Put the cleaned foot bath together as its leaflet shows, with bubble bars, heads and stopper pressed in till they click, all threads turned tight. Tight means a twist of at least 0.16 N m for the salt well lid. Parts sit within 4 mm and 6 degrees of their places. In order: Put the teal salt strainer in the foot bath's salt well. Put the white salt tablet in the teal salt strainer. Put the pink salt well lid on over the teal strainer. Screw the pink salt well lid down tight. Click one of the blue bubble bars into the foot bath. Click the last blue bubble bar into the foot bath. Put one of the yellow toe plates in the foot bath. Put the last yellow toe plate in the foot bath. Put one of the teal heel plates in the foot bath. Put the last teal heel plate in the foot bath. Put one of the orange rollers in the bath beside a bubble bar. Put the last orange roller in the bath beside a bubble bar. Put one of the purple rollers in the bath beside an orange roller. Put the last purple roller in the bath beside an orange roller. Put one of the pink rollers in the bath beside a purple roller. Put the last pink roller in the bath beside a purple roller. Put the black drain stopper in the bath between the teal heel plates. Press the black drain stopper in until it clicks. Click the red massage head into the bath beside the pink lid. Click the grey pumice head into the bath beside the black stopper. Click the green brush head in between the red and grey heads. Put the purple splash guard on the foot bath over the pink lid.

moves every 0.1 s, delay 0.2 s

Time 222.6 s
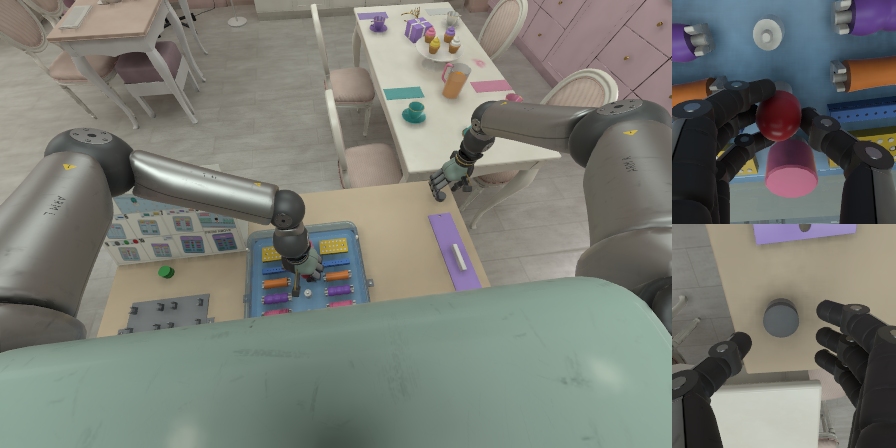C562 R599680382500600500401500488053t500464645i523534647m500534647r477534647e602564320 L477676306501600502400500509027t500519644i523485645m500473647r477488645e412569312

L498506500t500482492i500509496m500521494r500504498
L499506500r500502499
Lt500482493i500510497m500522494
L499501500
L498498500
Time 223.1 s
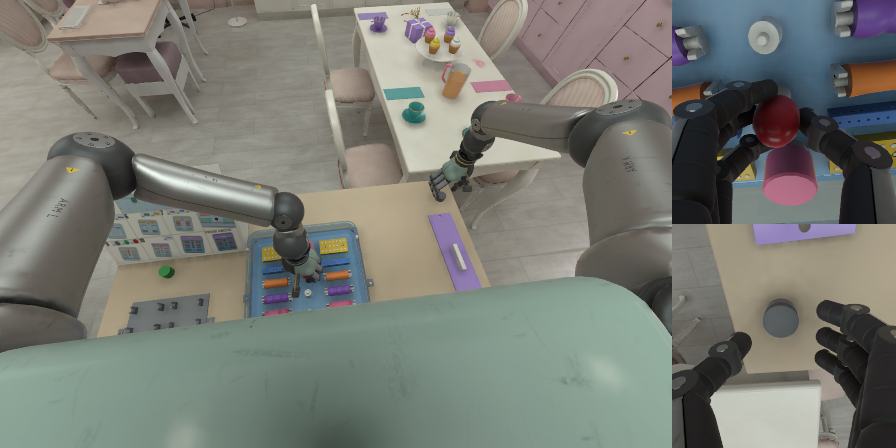C562 R599680382500600500401500488053t500464645i523534647m500534647r477534647e602564321 L477677306501600502400501509027t500517643i523486645m500473647r477492643e412570312

L498497500
L499495500
hold
hold
hold
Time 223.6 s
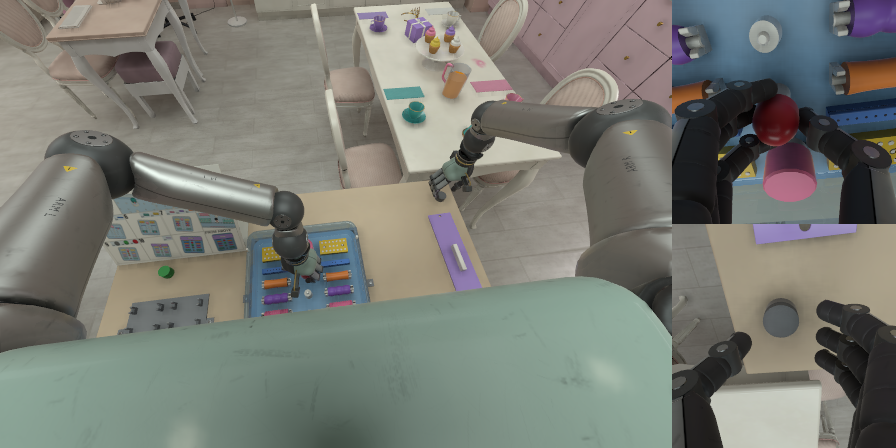C562 R599680382500600500401500488053t500464645i523534647m500534647r477534647e602564320 L477676306501600502400500509027t500517644i523486646m500473647r477492643e412569311

L499496500t500484493r500500501
L499492500t500483492i500511495
L499488499t500485494i500509496m500521494r500499501
L499486498t500489496i500507497m500519495r500497501
L497483498e498487502
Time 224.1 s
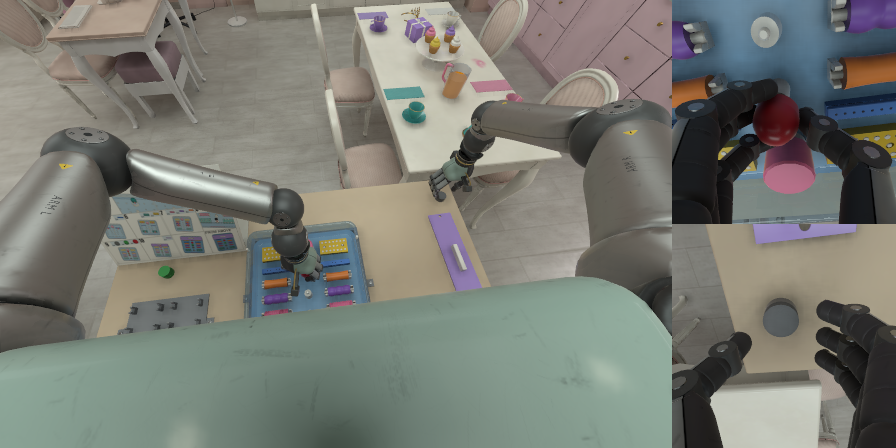C562 R599680382500600500401500488053t500464645i523534647m500534647r477534647e602564320 L477674306501600502400500509027t500518644i523486646m500473647r477492644e412568312

L493481499t500489496i500506497m500518495e493483501
L481482499r500499500
L468484498
L457487498
L452491498i500506498r500501499
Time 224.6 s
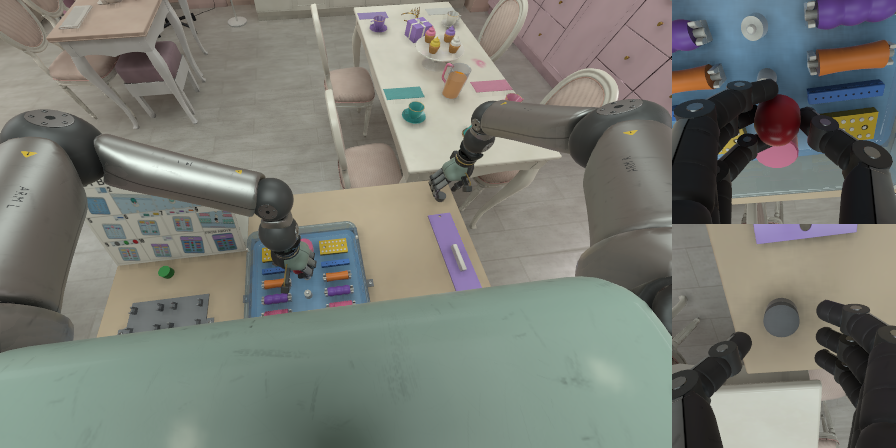C562 R599680382500600500401500488053t500464645i523534647m500534647r477534647e601564320 L469664306500600502400500509028t500519644i523486645m500473647r477490645e402559309

L450494498
L450496498e456488467
L451497499e459489464
L450499499e461493460
L450503498500499500500e466495459
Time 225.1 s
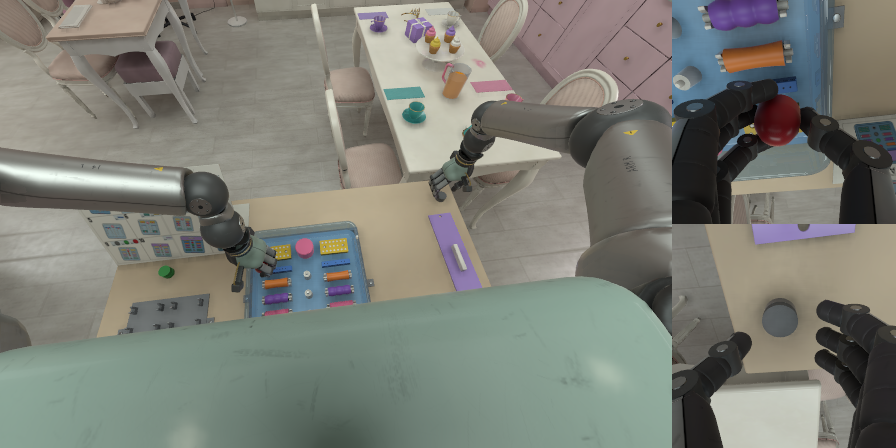C562 R600680382500600500401500488053t500464645i523534647m500534647r477534647e602563320 L445660305501600502400500509028t500519644i523486645m500473647r477490644e383554296

L451508498e473499461
L453515499e477502464
L458522498
L463531499e490516477
L471537499t500487495m500518495e496520487
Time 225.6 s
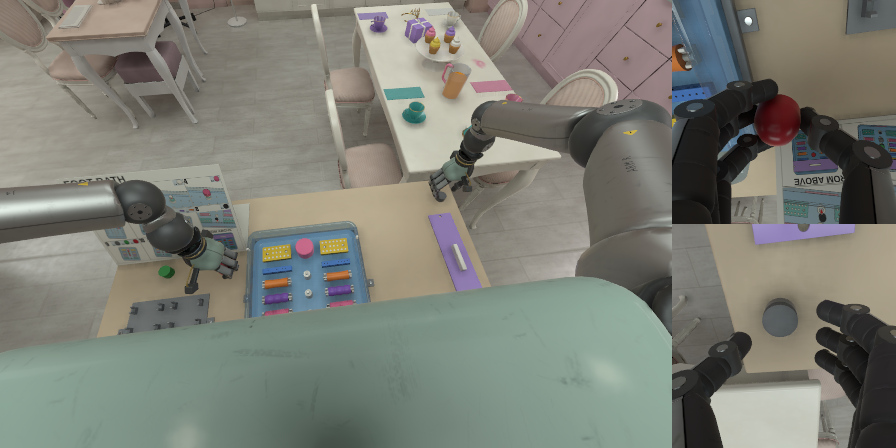C562 R600680382500600500401500488053t500464645i523534647m500534647r477534647e602564320 L419666305501600502400501509028t500519644i523486645m500473647r477490644e365553274

L481539499
L490537499t500484494i500508497m500520494r500502500
L496530499t500482493i500509497m500521493r500503499
L499522498t500481492r500504499
L500510499i500509497m500522493
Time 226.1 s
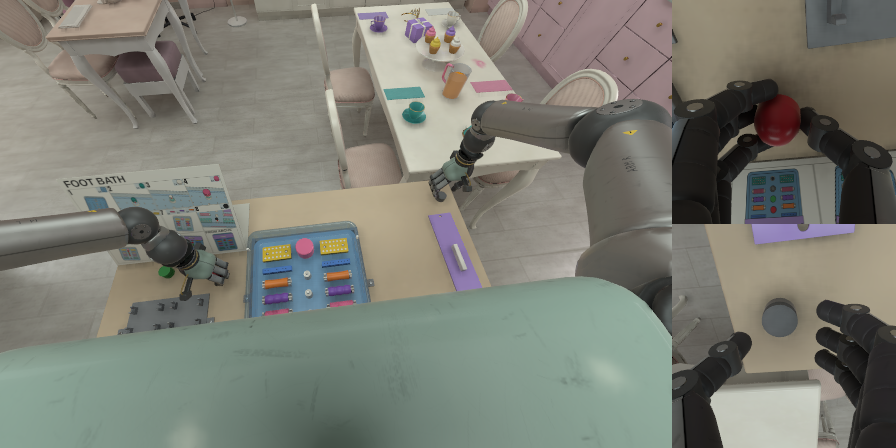C562 R600680382500600500401500488053t500464645i523534647m500534647r477534647e602564320 L407686305501600501400500508027t500519644i523486645m500473647r477490644e364562269

L500502499t500483494i500508497m500520494r500501500
Lt500483493i500506498m500514497
Lm500515497
L500500499t500481492i500508498m500516497r500502499
Li500508497m500516496
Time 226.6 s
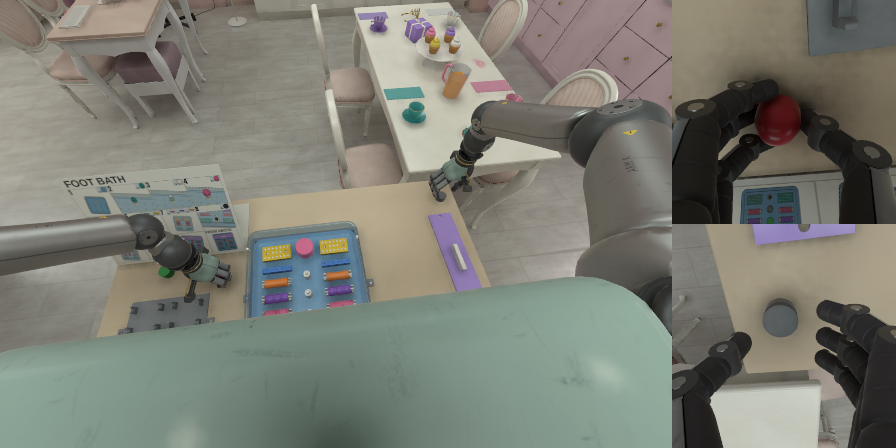C562 R600680382500600500401500488053t500464645i523534647m500534647r477534647e602564320 L406690306501600502400500508027t500519644i523487645m500473647r477492644e364565270

Lm500517496
hold
Lt500484493i500507497m500515497
Lt500493498i500503499m500506499r500501500
Lt500501500i500499500m500500501r500499500
Lm500499500
Li500499500
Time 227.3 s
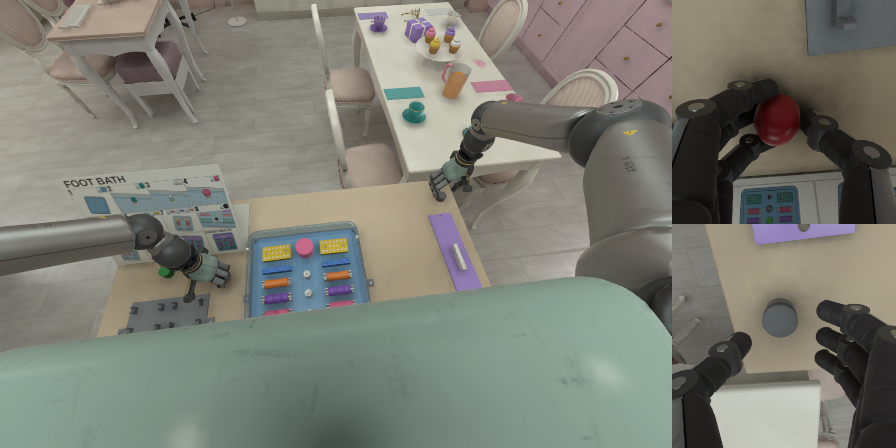C562 R600680382500600500401500488053t500464645i523534647m500534647r477534647e602564320 L406690306501600502400501508028t500519645i523486646m500473647r477492644e364565270

Lt500500499i500499500m500498500r500498500
Lt500502500i500498500m500497500r500497500
Lt500506500i500492500m500493500r500490501
Lt500511500i500485500m500488500r500483502
Lt500516500i500482500m500484500r500481502
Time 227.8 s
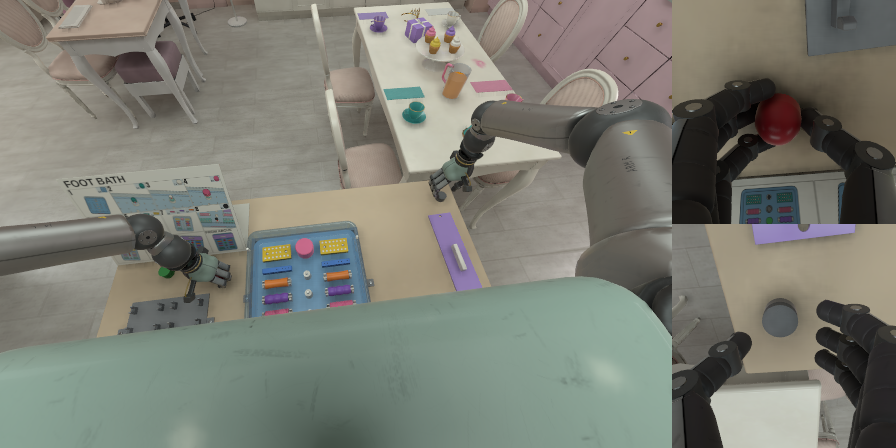C562 R600680382500600500401500488053t500464645i523534647m500534647r477534647e602564320 L406690305501600502400500508031t500521644i523484646m500472647r477490644e364565270

Lt500517500i500482500m500484500r500485502
Lt500515500i500486500m500487500r500490501
L501499499t500505500i500490500m500491499
L501493499t500498500m500496499
L501485500t500495500i500501500m500503500
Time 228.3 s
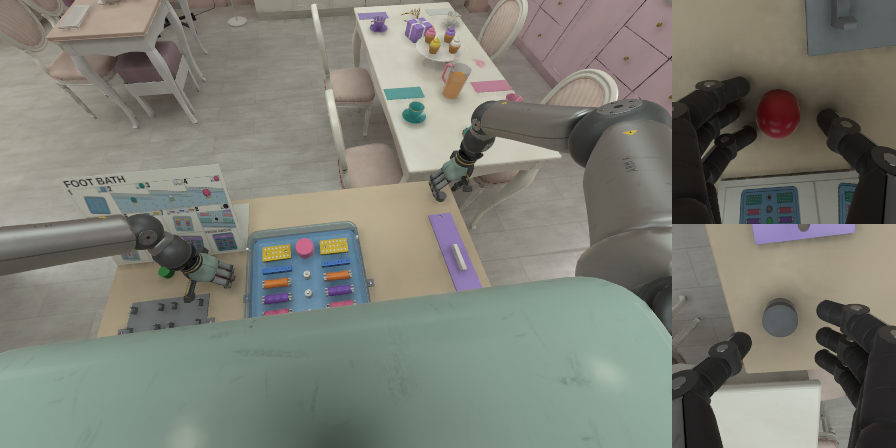C562 R600680382500600500401500488053t500464645i523534647m500534647r477534647e602564320 L406690305501600502400500508067t500539645i523463646m500454646r477469646e364565270

L502476500499502500500i500506500m500508500
L504470499499504500500i500507501m500509501
L504481500499503501500m500507500
L503498500499502501500m500505500
L502504500m500504500
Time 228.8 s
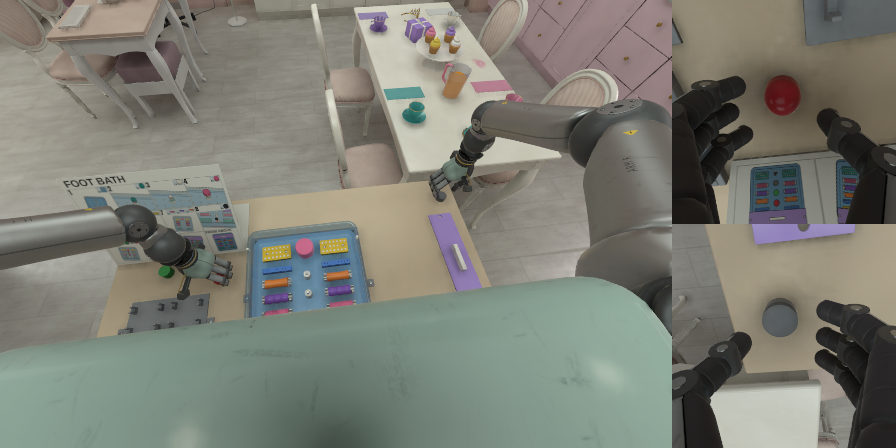C562 R600680382500600500401500488053t500464645i523534647m500534647r477534647e602564320 L408680305501600501401501512062t500537645i523463646m500457646r477466647e363560267

Li500501500m500504500
L500500499m500504500
hold
Lm500502500
L499505498
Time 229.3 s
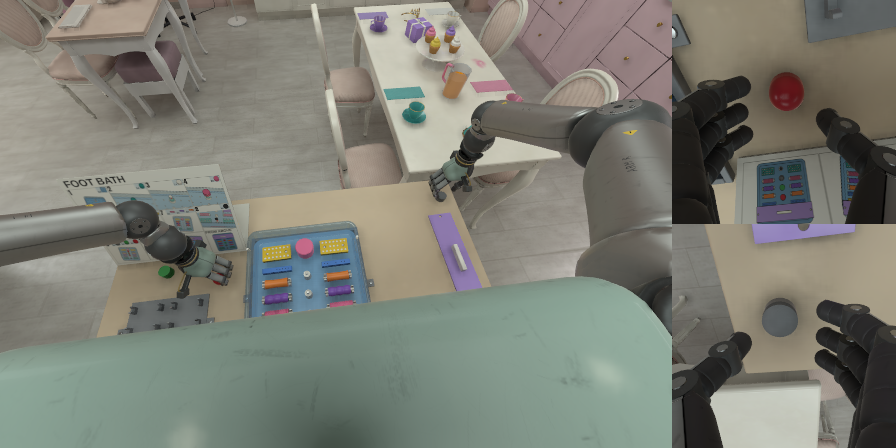C562 R600680382500600500401500488053t500464645i523534647m500534647r477534647e602564320 L408680306500600500401500513055t500536645i523466647m500464646r477466647e363561269

L498512497
L498515498
L499516498i500502500r500501500
L500513499t500496500i500504500m500504500r500504500
L500510498m500505500
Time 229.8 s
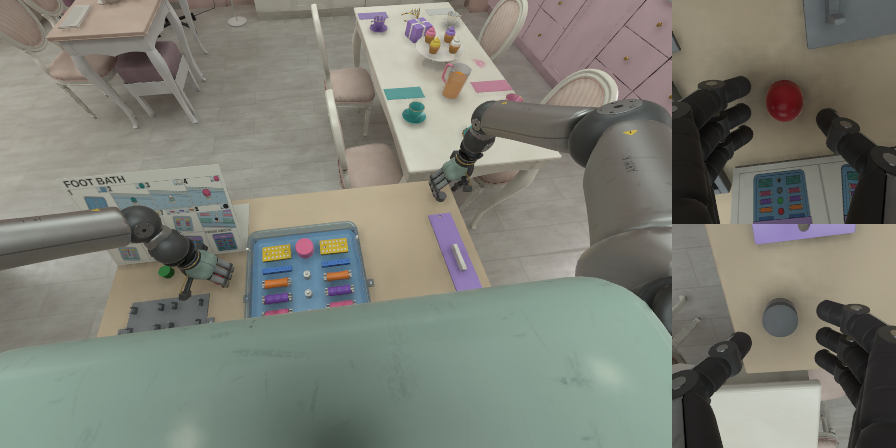C562 R600680382500600500401500488053t500464645i523534647m500534647r477534647e602564320 L408685305500600500401500513053t500536645i523466647m500465646r477466647e364563269

L500505499t500498500i500502499m500501500r500501500
Li500501500m500500501r500501500
Lt500499500i500501500m500500501
Lt500496500i500502500m500503500r500503500
Lt500498500r500502500
Lt500495500i500505500m500505499r500505500
Lt500493500i500508500m500508500r500508500
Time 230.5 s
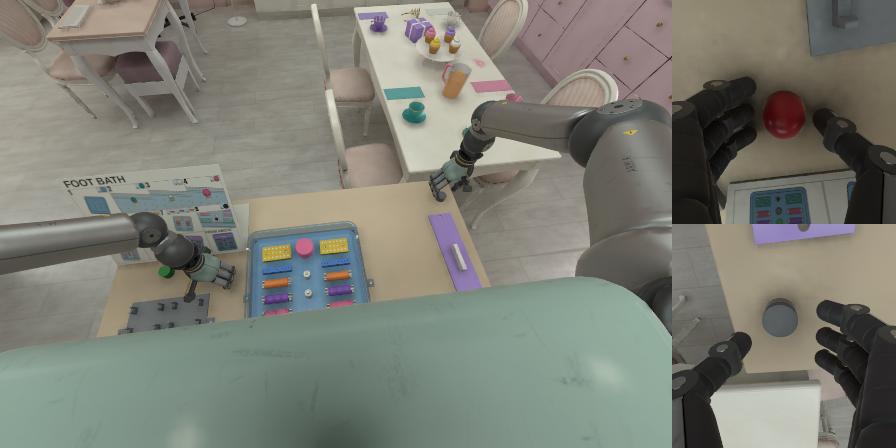C562 R600680382500600500401500488053t500464645i523534647m500534647r477534647e602564320 L408690305500600500401500513045t500532645i523470647m500469647r477471647e365565270

Lt500490500i500505500m500510500r500505500
Lt500495500i500505500m500505500r500505500
Lt500499500i500501500m500501500r500501500
Lt500497499i500502500m500503499r500502500
Lt500493498i500503499m500505498r500503499
Lt500491497i500504499m500506498r500504499
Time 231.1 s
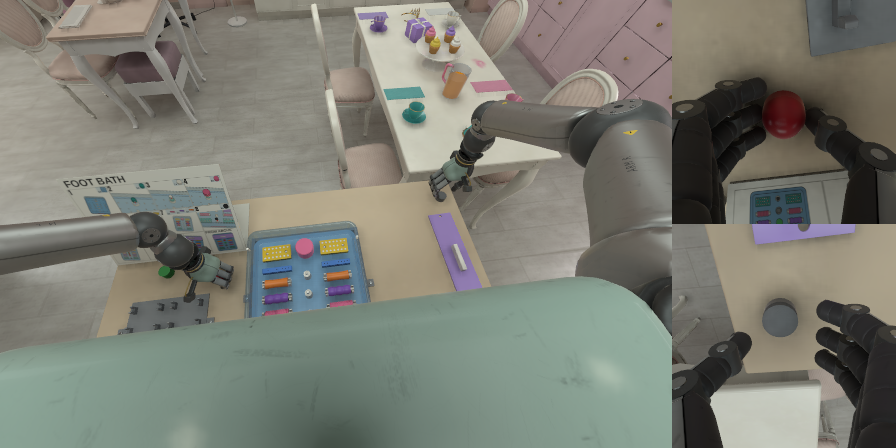C562 R600680382500600500401500488053t500464645i523534647m500534647r477534647e602564320 L408690305500600500401500513031t500525645i523479646m500476647r477479646e365565270

L500496499e501496504
L501486499t500492498i500503499m500509498r500503499
L503475500
L507464499m500510498
L515457500500499500500i500501500r500501500
L527457500
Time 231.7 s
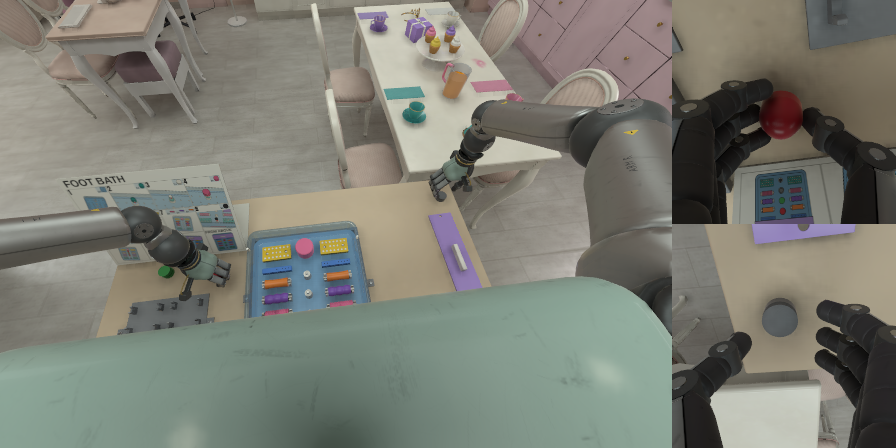C562 R600679382500600500401500488053t500464645i523534647m500534647r477534647e602563320 L409682305500600500401500513030t500523644i523483645m500475647r477483645e364562269

L537462500499499500500e510487523
L546471500499499500500e520492536
L550481500e526497542
L554487500500499500500
L555492500
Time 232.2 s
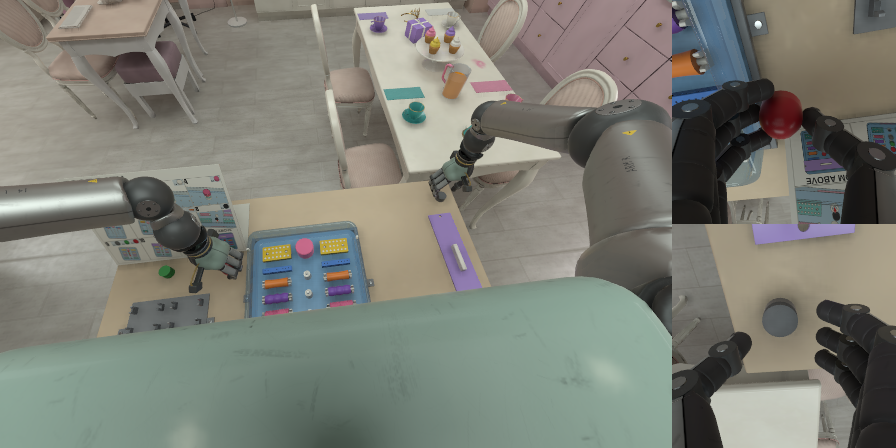C562 R600680382500600500401500488053t500464645i523534647m500534647r477534647e602564320 L430662305500600500401500512030t500522644i523483645m500474647r477484645e369555281

L555496499499499500500
L555499500e548508542
L555501500500499500500e552509538
L552504500i500501500m500511497r500501500e550510531
L548509499500499499500e548514523
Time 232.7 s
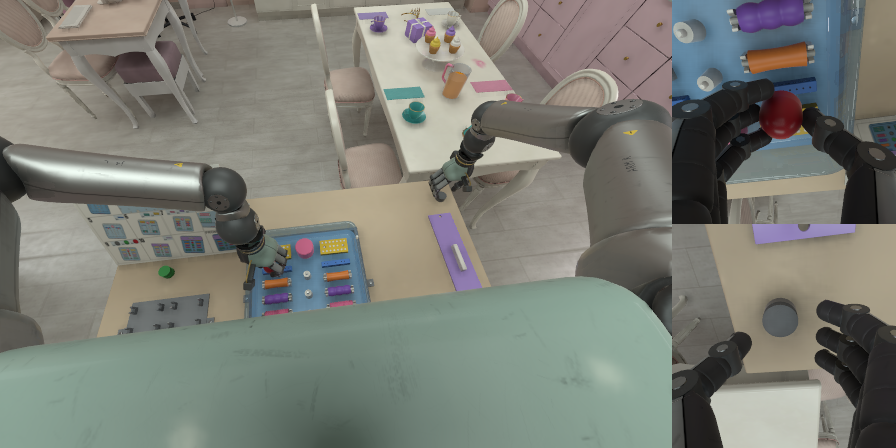C562 R600680382500600500401500488053t500464645i523534647m500534647r477534647e602564320 L458660305500600500401500510030t500522644i523483645m500474647r477484645e388558301

L539514499e540516515
L523518499
L509516499
L501508499501500500500
hold
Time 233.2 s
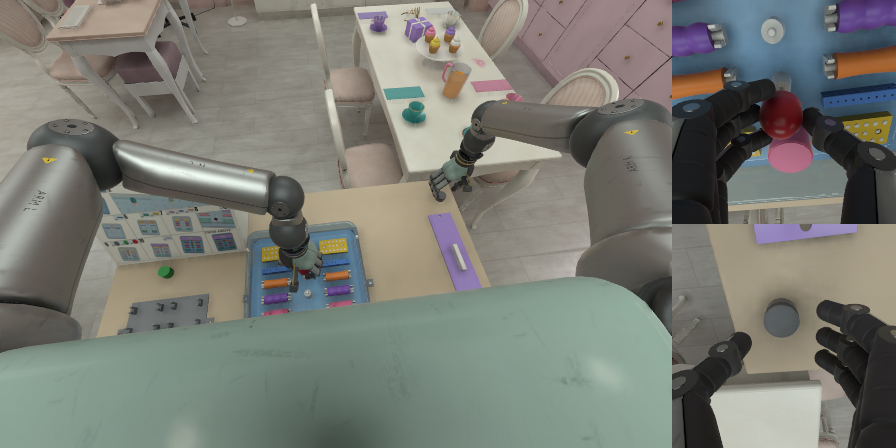C562 R599680382500600500401500488053t500464645i523534647m500534647r477534647e602563320 L478667306500600499400500509030t500523644i523484645m500475647r477484645e411566312

hold
hold
L498502498t500490497i500502500m500513497r500502500
L496505498t500481493i500507498m500518495r500507498
L496506498t500474488i500510496m500522493r500510496
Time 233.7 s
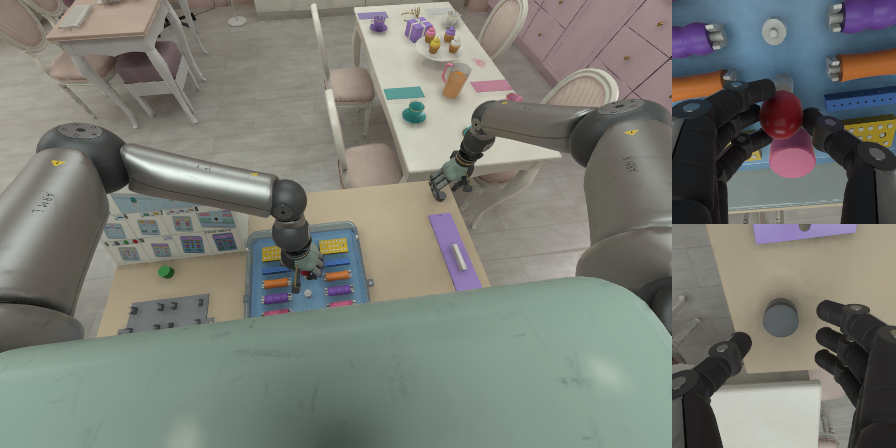C562 R599680382500600500401500488053t500464645i523534647m500534647r477534647e602563320 L478668306500600500400500509030t500523644i523484645m500475647r477484645e412567312

L496505498m500524492r500509496
L497504499t500475489i500508498m500527491r500506498
L498503499i500504499m500528490
hold
Li500500501m500530489r500506498
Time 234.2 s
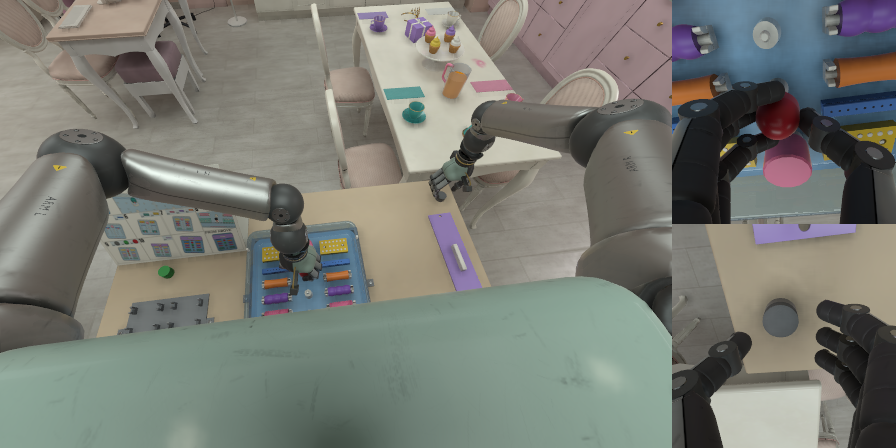C562 R599680382500600500401500488053t500464645i523534647m500534647r477534647e602563320 L477671305500600500400500509028t500519643i523491643m500473647r477490643e411568311

hold
hold
L500500499
L501502499501499499500
L501504499
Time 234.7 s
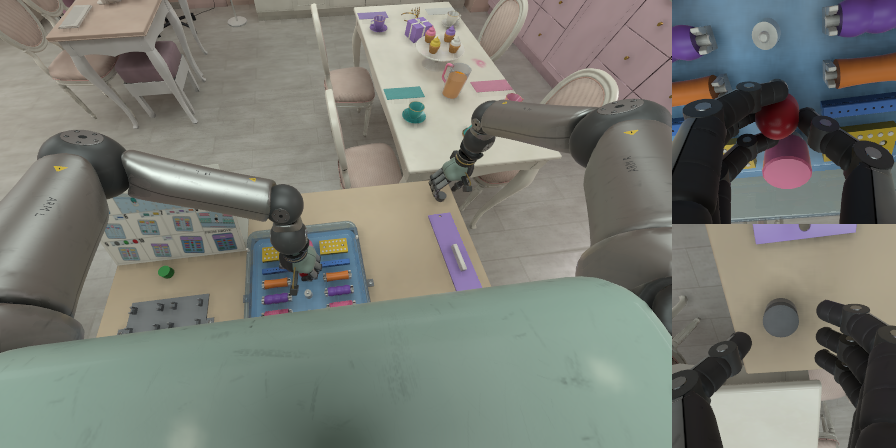C562 R599680382500600500401500488053t500464645i523534647m500534647r477534647e602563320 L477672305500600500400500509028t500518643i523494643m500473648r477490644e410569311

L500504499501500499500
L500503499
L499503499
L499504499i500498500
L500505499
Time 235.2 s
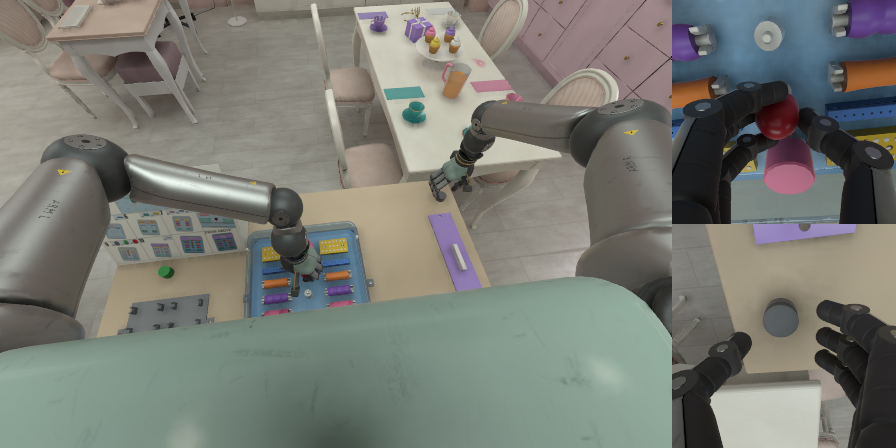C562 R599680382500600500401500488053t500464645i523534647m500534647r477534647e602563320 L477674305501600501400501508028t500518643i523494643m500473648r477490644e410570310

L500505499
L499499499i500497502m500531488
hold
hold
hold
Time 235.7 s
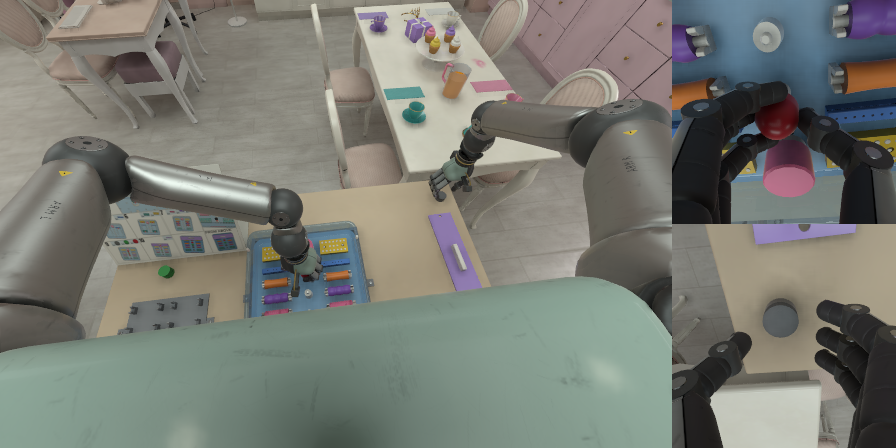C562 R599680382500600500401500488053t500464645i523534647m500534647r477534647e602564320 L477674305501600501400501508028t500518643i523493642m500473648r477490644e410571310

hold
hold
L500502499
L500505500500501500500
L500507500
L499508500i500496502m500531487r500505498
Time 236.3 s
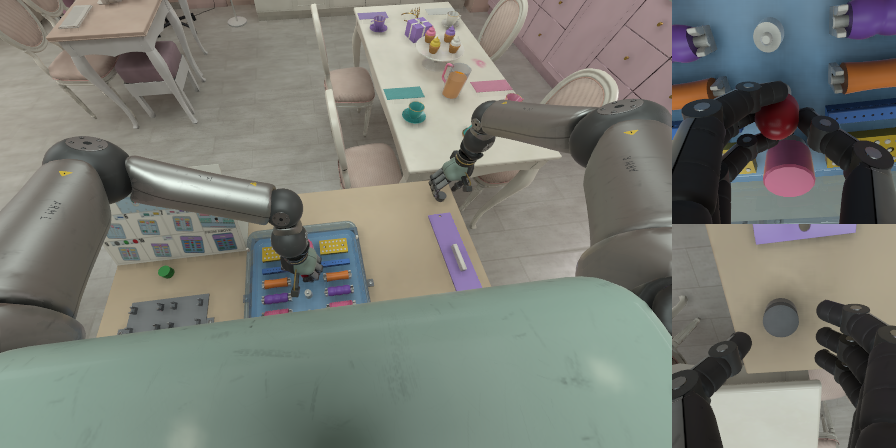C562 R599680382500600500401500488053t500464645i523534647m500534647r477534647e602564320 L477675305501600501400501509028t500518643i523494643m500473648r477490644e410571310

L499508500
L500508499
L500507499
Lt500475488i500502499m500523494r500506498
L500504500
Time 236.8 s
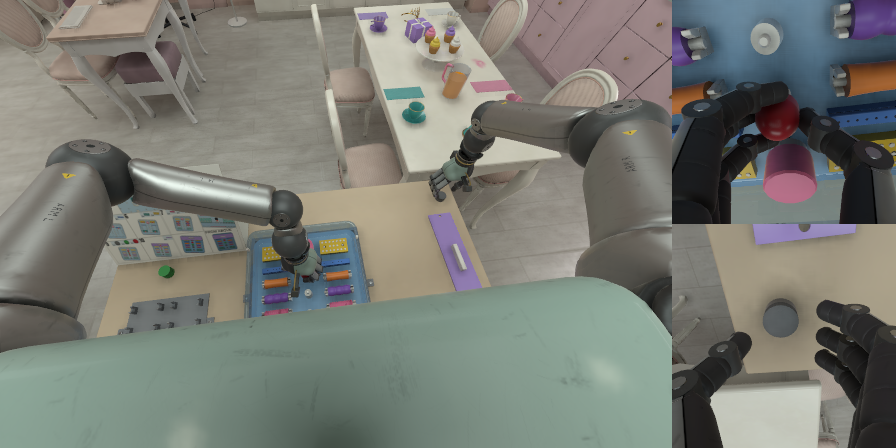C562 R599680382500600500401500488053t500464645i523534647m500534647r477534647e602564321 L477676306501600501400501509027t500518643i523494642m500473647r477491643e410572310

L500502500
L500499499
L500498499
L500498499
hold
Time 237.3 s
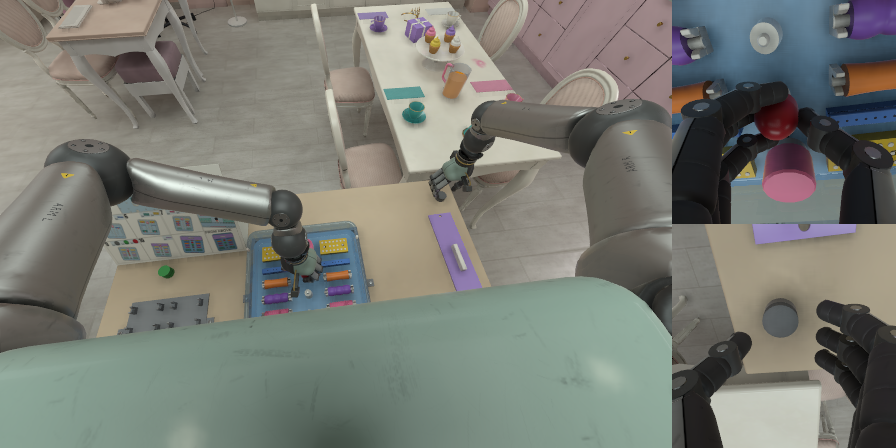C562 R599680382500600500401500488053t500464645i523534647m500534647r477534647e602564320 L477676305501600501400501509028t500518643i523494642m500472648r477490644e410572310

hold
R501505498 L501502499t500482492i500500501m500522494r500504498
R503512498 L501505499t500488495i500499500m500516496r500502499
R502516498 L500505499t500496499i500499500m500505499r500501500
R500516500t500502500i500498500m500498500r500498500 Lt500499500i500499500m500499500r500500501
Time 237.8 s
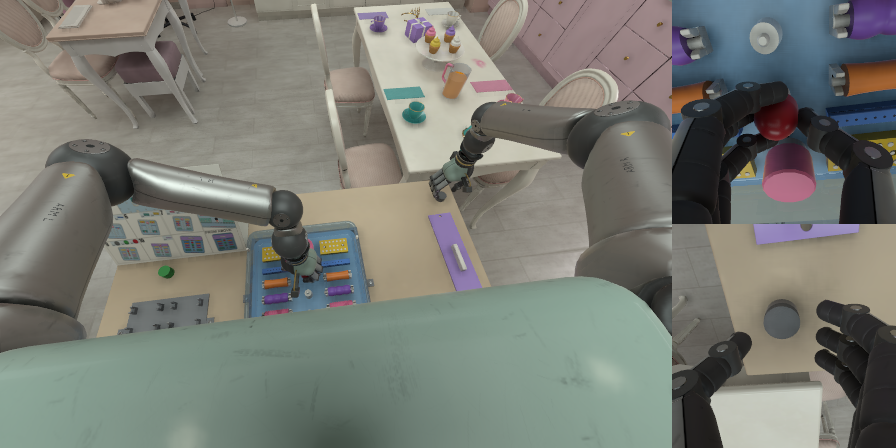C562 R600681382500600500401500488053t500464645i523534647m500534647r477534647e602564320 L477676305501600501400501509028t500518643i523494642m500472648r477490644e410572310

R500513500i500499500m500499500r500499500 Lt500499500r500499500
R499509499t500504499i500498499m500498499r500498499 Lt500500499i500497501m500499500
Rt500502500i500498500m500498500r500498500 Lm500498500r500498500
Rt500501500i500499500m500499500r500499500 Lt500502499i500494502m500496500r500496500
Rt500504499i500498500m500498500r500498500 Lt500507501i500483505m500494500r500487502
